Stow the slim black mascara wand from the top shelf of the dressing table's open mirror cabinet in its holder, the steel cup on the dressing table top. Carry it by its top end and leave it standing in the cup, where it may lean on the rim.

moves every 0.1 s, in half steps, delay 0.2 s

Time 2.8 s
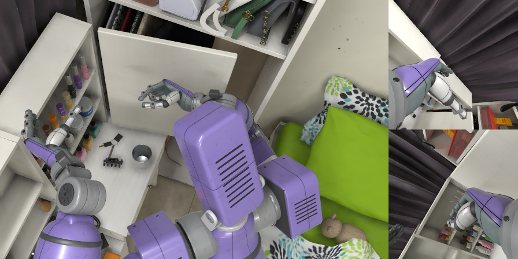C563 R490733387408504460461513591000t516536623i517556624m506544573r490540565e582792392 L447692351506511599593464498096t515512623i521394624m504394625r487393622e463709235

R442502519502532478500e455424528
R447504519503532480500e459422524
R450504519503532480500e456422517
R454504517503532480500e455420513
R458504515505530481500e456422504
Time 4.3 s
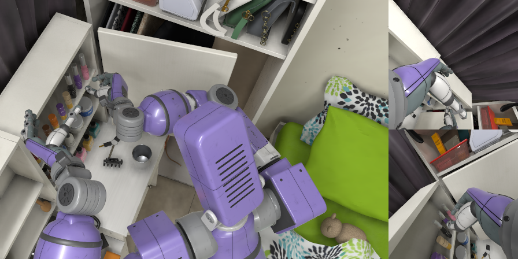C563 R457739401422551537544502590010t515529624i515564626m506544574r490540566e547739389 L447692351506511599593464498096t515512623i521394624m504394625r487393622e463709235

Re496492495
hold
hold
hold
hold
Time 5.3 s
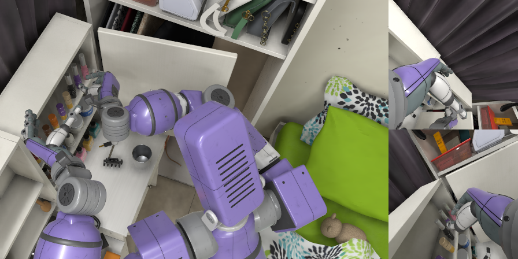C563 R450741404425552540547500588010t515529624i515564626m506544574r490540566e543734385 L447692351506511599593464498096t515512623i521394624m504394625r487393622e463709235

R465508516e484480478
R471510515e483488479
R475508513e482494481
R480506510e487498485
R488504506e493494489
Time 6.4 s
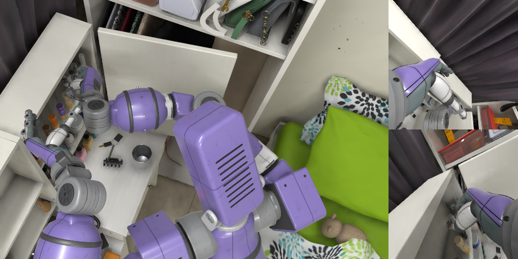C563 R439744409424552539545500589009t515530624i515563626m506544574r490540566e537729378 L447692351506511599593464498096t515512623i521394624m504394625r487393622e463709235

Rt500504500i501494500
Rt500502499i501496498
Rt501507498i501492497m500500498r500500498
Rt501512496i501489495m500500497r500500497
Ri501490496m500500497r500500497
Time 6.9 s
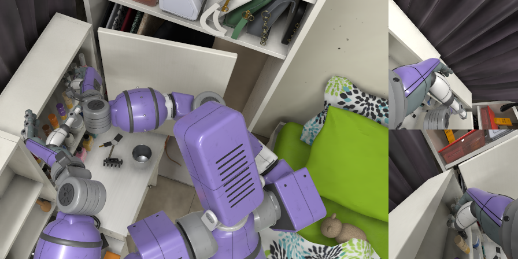C563 R439744409424552539545500589004t515532624i516559625m506544574r490540566e537729378 L447692351506511599593464498096t515512623i521394624m504394625r487393622e463709235

Ri502490497m500500497r500500497
Ri502489497m500500497r500500497
Rm500500497r500500497
hold
Rm500500497r500501497
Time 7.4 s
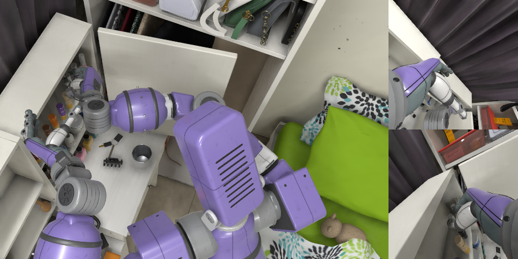C563 R439744409424552539546500589003t515533624i516559626m506544568r490540560e537729378 L447692351506511599593464498096t515512623i521394624m504394625r487393622e463709235

R500498500
R508492496m500500497r500501498
R519486492e511480509
R531488486m500500497r500501499e523470516
R542494482e532476525
R547510478500504500500e529490525
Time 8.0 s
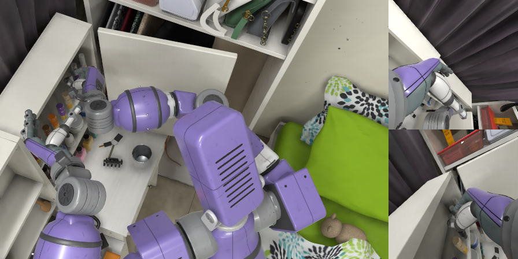C563 R443742407424552539546500589003t515533624i516559626m506544564r490542557e540726380 L447692351506511599593464498096t515512623i521394624m504394625r487393622e463709235

R548524474498506499500
R550544468498508499500
R556558467500510500500
R563570468500512500500
R566578470500512497500
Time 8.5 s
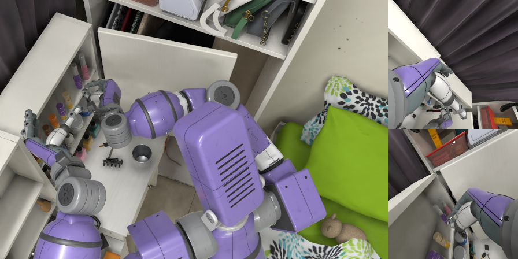C563 R457750400426552543550500586003t515533624i516559626m506544563r490542556e547726386 L447692351506511599593464498096t515512623i521394624m504394625r487393622e463709235

R565582475500512497500
R564586479500512500500
R563588484500512500500
R562590485498512499500e506542512
R560590488498510499500e502528507
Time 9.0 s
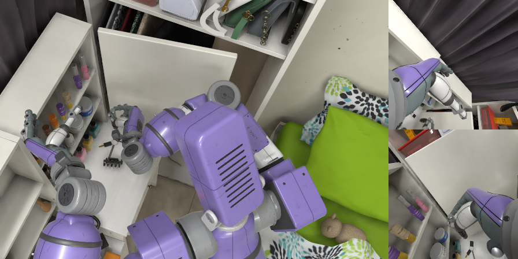C563 R475773394431552551559500581003t515533624i516559626m506544563r490542556e550736391 L447692351506511599593464498096t515512623i521394624m504394625r487393622e463709235

R557592491498510499500t502511497m500501500r500501499e499520502
R552588495500508500500e497522500
R545584497500508500500e496530499
R536578500
R524564501498504499500
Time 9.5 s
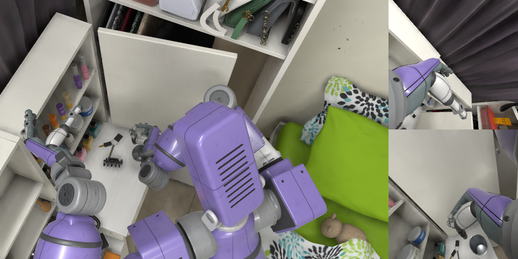C563 R490797392435552556566500575004t516533624i516559626m506545563r490543556e550744392 L447692351506511599593464498096t515512623i521394624m504394625r487393622e463709235

R516554499
R508542499e502536501
R503522500e503524502
hold
hold
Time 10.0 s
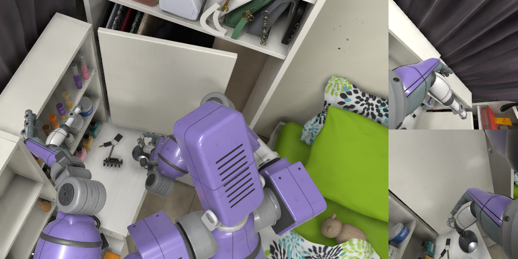C563 R494810392436552557567501574004t516533624i516559626m506545563r490543556e550753392 L447692351506512599593464498096t515512623i521394624m504394625r487393622e463709235

R500500500
R500504500
R500520500
R500538500e502538497
R501554498e510562497
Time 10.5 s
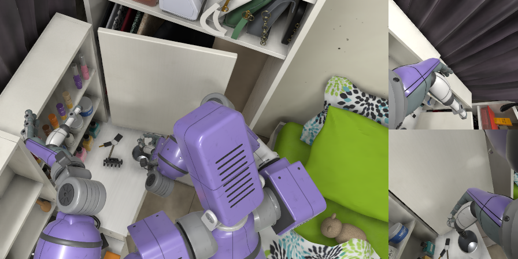C563 R494811392436552557567501574004t516533624i516559626m506545563r490543556e550754392 L447692351506511599593464498096t515512623i521394624m504394625r487393622e463709235

R501566498e515576494
R501572498e519582489
R501568498e520576488
R503562500e518564486
R503554500e511546486
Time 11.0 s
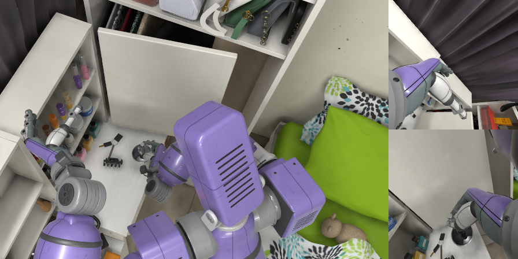C563 R494828392437552557567501574004t516533624i516559626m506545563r490543556e554774390 L447692351506512599593464498096t515512623i521394624m504394625r487393622e463709235

R501542498e500524487
R500536497
R500526497
R500516500
R502508501
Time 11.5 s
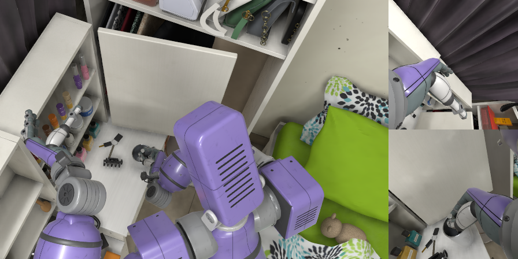C563 R494840391436552557567501574004t516533624i516559626m506545563r490543556e555782387 L447692351506511599593464498096t515512623i521394624m504394625r487393622e463709235

Rt503511497
R500500500
hold
Rt501508498i501492497
Rt500503499i500497499
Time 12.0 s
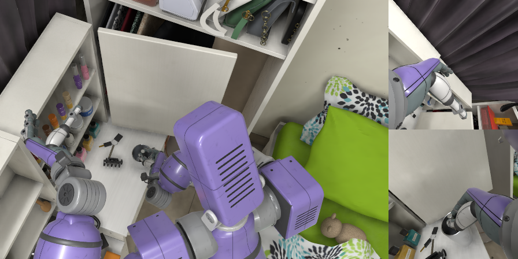C563 R494841392436552557567501574004t517533624i516559626m506545563r490543556e555782386 L447692351506511599593464498096t515512623i521394624m504394625r487393622e463709235

Rt499500500i500501500
Rt499499500i500501500
Rt500498500i500502500
Rt500497500i500502500
Rt500494500i500507500m500500502r500499502
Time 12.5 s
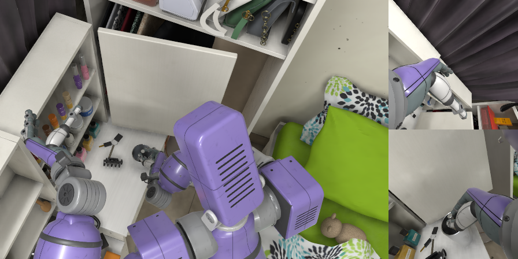C563 R494841391436552557567501574007t516531624i516561626m506545563r490543556e555782386 L447692351506511599593464498096t515512623i521394624m504394625r487393622e463709235

Rt499494500i499507500m500501504r500499505
Rt499497500m500499506r500497506
Rm500499504r500498506
R501498498m500498505r500499505
R510488490m500499505
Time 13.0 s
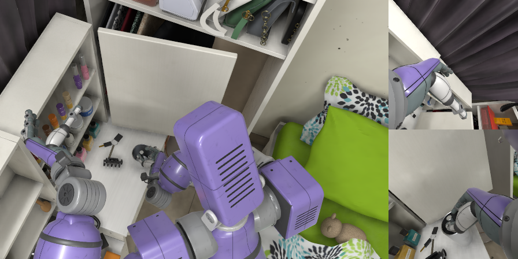C563 R494841391436552557567501574016t516525624i515569626m507544569r490540562e555782386 L447692351506511599593464498096t515512623i521394624m504394625r487393622e463709235

R522476482r500500502e498482509
R532460469e468438508
R537446463m500500501r500500501e438396498
R542436462e431380484
R545430462e440386476
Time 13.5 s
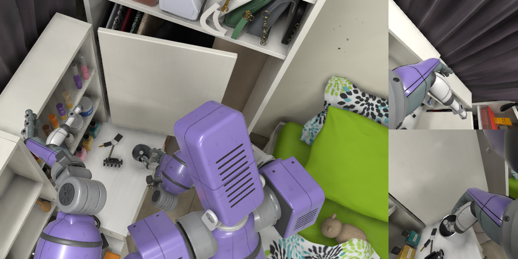C563 R501832385436552556566501575016t516525624i515569626m507543573r490540566e548770387 L448692351506511599593464498096t515512623i521394624m504394625r487393622e463709235

R543434465e455406473
R536442470e467424474
R530454475e476442476
R523464480e485458481
R511478489e491476488
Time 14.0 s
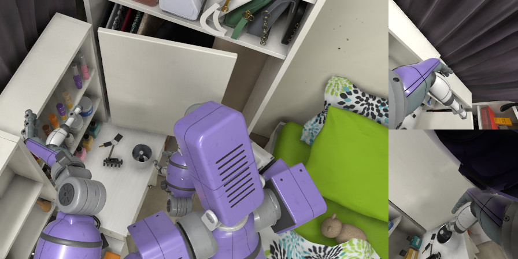C563 R512816376436552556567501575016t516525624i515569626m507543574r490540566e537746381 L447692351506512599593464498096t515512623i521394624m504394625r487393622e463709235

hold
hold
hold
hold
hold
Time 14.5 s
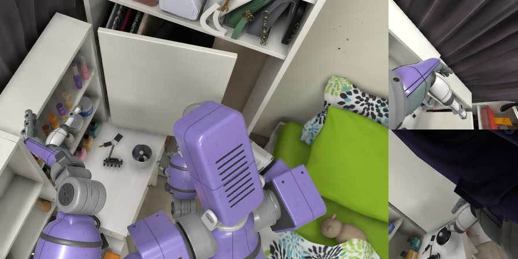C563 R513813375436552557567501574016t516525624i515569626m507543574r490540566e536743380 L447692351506511599593464498096t515512623i521394624m504394625r487393622e463709235

R500500500
hold
hold
hold
hold
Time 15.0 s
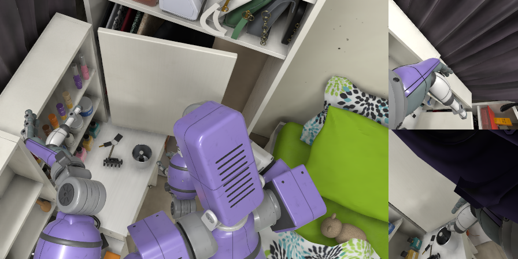C563 R513813375436552557567501574016t516525624i515569626m507543574r490540566e536743380 L447692351506511599593464498096t515512623i521394624m504394625r487393622e463709235

hold
hold
hold
hold
hold
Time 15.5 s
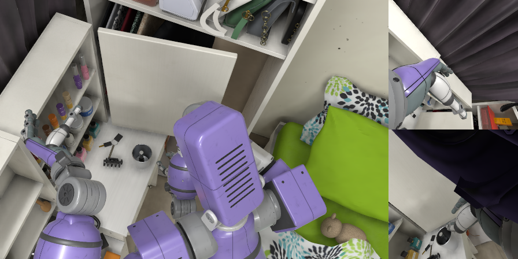C563 R513813375436552557567501574016t516525624i515569626m507543574r490540566e536743380 L447692351506511599593464498096t515512623i521394624m504394625r487393622e463709235

done
